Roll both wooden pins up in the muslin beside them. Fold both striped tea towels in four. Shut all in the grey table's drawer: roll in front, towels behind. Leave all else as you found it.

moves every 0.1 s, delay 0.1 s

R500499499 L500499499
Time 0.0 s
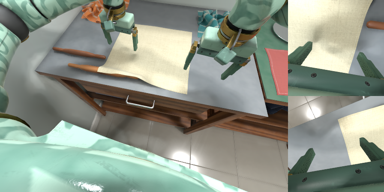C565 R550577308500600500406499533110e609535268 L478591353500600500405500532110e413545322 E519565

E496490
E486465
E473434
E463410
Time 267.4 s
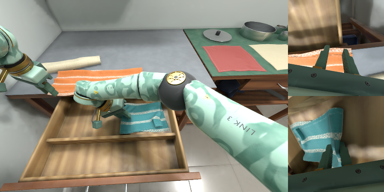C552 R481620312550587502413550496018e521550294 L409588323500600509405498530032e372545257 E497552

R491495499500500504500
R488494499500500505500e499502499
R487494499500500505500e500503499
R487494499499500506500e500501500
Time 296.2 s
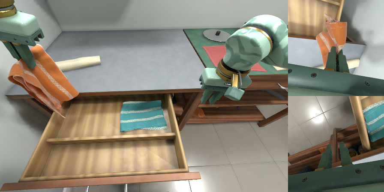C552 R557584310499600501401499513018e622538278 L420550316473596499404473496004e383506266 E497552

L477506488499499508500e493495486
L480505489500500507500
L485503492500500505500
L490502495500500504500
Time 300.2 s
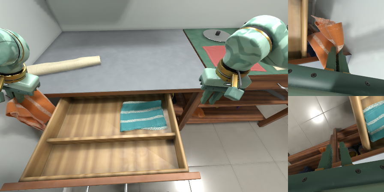C552 R557584310499600500401499513018e622538278 L394580308447585497415447496004e373522258 E497552

L511510500501500499500
L512509500
L515509500500500499500
L517509500
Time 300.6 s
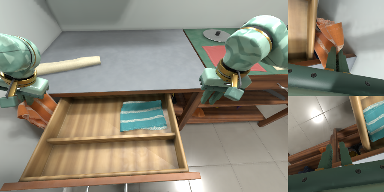C552 R557584310499600500401499513018e622538278 L399584309448586498414448496004e374523261 E497552

L518508500500500499500
L518509500
L517509501
L517510501
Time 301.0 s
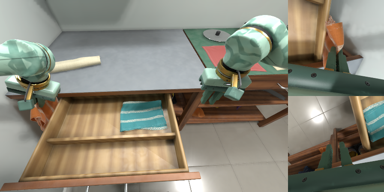C552 R557584310499600500401499513018e622538278 L406588309449586497414449496004e378523266 E497552

L518511500
L518511500
L518511500
L518511500
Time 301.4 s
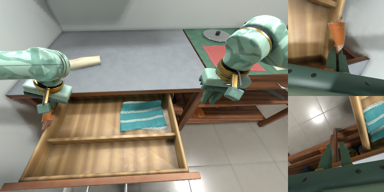C552 R557584310499600500401499513018e622538278 L414593309449586497414449496004e382523272 E497552

L518511501
L518512501
L518512500
L518512500
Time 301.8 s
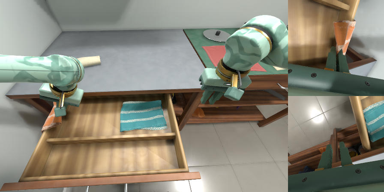C552 R557584310500600500401499513018e622538278 L421598310449586497414449496004e388525279 E497552

L518512500e512510512
L518513501
L518513501
L518512501
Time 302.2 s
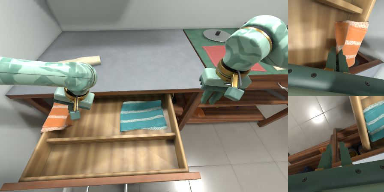C552 R557584310500600500401499513018e622538278 L429603310449586497414449496004e394528284 E497552

L518512500
L517512500
L517512500
L517512501
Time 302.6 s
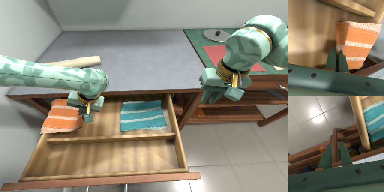C552 R557584310499600500401499513018e622538278 L436609310449586497414449496004e400532289 E497552

L517512500
L517511501
L516510500
L514508500
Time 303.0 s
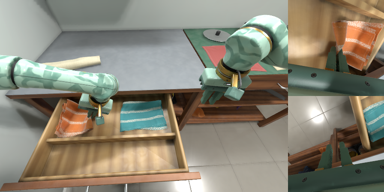C552 R557584310499600500401499513018e622538278 L443614311450586497414449496004e407535293 E497552

L513507500
L514506500
L514506500
L513505500
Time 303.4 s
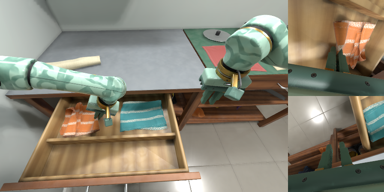C552 R557584310499600500401499513018e622538278 L449617311450586497414450496004e413537295 E497552

L512505500e509508503
L512504500
L511504500
L509502500
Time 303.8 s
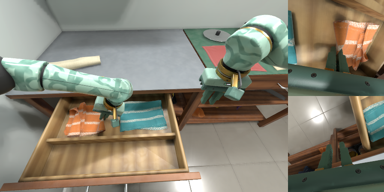C552 R557584310499600500401499513018e622538278 L454619311450586497414450496004e418540297 E497552

L506502500
L504501500
hold
hold
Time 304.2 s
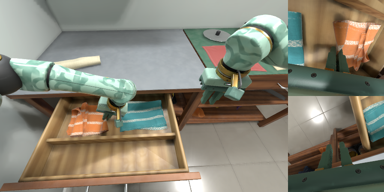C552 R557584310499600500401499513018e622538278 L457620311450586497414450496004e420541297 E497552

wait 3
L499500500
hold
hold
L500499499
hold
hold
L498496500
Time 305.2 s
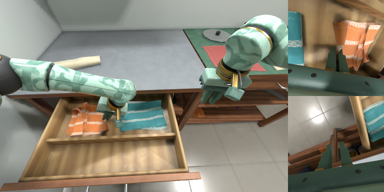C552 R557584310499600500401499513018e622538278 L456620311450586497414450496004e420541297 E497552

L496492499
L493488499
L490484499
L488482499
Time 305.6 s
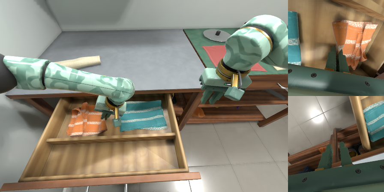C552 R557584310499600500401499513018e622538278 L455618311450587498414450496004e418538297 E497552

L488481499
L487482499
L486482499500500500500
L485482498500500499500
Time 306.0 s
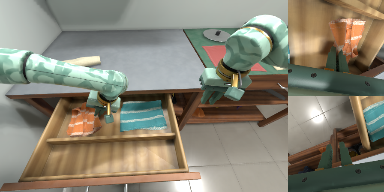C552 R557584310499600500401499513018e622538278 L450610311450587498413450496004e413532295 E497552

L484482498500500498500
L483482498e479492489
L483482499500500499500
L483483499500500498500
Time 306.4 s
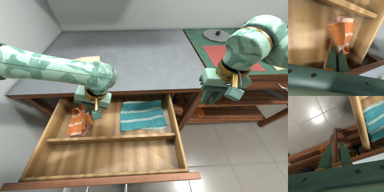C552 R557584310499600500401499513018e622538278 L443603310452588498412452496004e405528291 E497552

L483483499500500498500
L483483498500500498500
L484484498500500498500
L485485499500500498500
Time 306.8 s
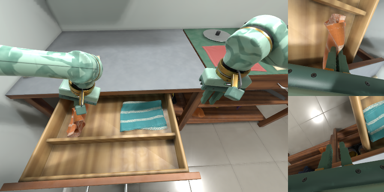C552 R557584310499600500401499513018e622538278 L436596310455589498411455496004e397524285 E497552

L485486499500500498500
L486486499500500498500
L486487498500499497500
L487487499500499497500
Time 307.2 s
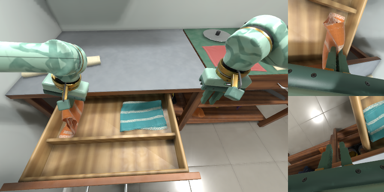C552 R557584310499600500401499513018e622538278 L430590310458591498409458496004e390522280 E497552

L487488499500500498500
L490491499500500498500
L494494499
L497497499
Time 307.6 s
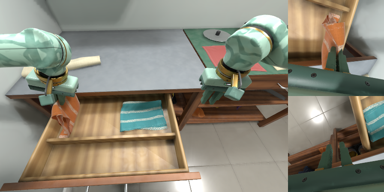C552 R557584310499600500401499513018e622538278 L425585310462592498408462495004e385520274 E497552

hold
hold
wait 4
L503501500
L506503501500500501500
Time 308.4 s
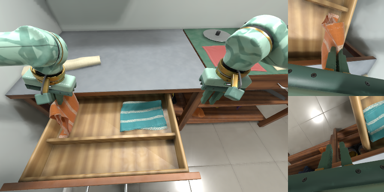C552 R557584310499600500401499513018e622538278 L424585310462593498408462495004e384520273 E497552

L511507502500500502500
L514509502500500503500
L516511502500501503500
L517511502500500503500
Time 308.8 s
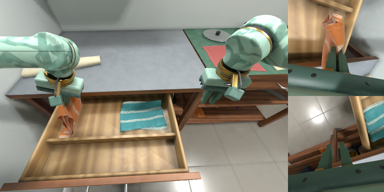C552 R557584310499600500401499513018e622538278 L429588311459591498409459495004e388520278 E497552

L517513501500500502500
L517513501500500502500
L517514501500500502500e516510514
L517515500500500502500
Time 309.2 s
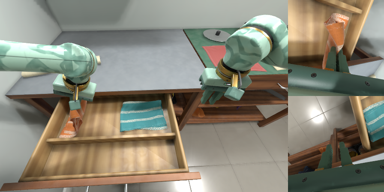C552 R557584310500600500401499513018e622538278 L436594311456590498410456496004e396522284 E497552

L517516500500500502500
L517516500500500502500
L517517500501500502500
L517518501501501502500
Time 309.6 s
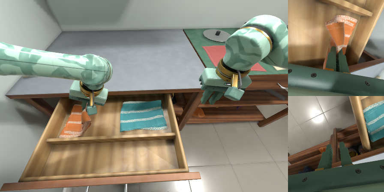C552 R557584310499600500401499513018e622538278 L443601312453588497412453496004e404526290 E497552

L516518501500501502500
L515517501500500502500
L514516500
L513515500
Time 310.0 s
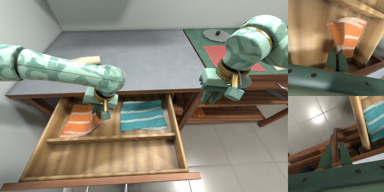C552 R557584310500600500401499513018e622538278 L450608312450587497413450496004e412531295 E497552

L512515500
L511514500
L510513499
L509512500e509513503
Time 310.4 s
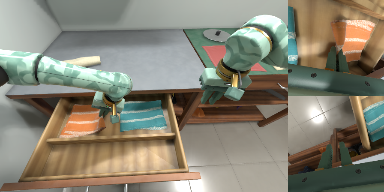C552 R557584310499600500401499513018e622538278 L455615312450587497413450496004e418535297 E497552

L508511500e509513502
L507509500e508510502
L506506500
L504504500
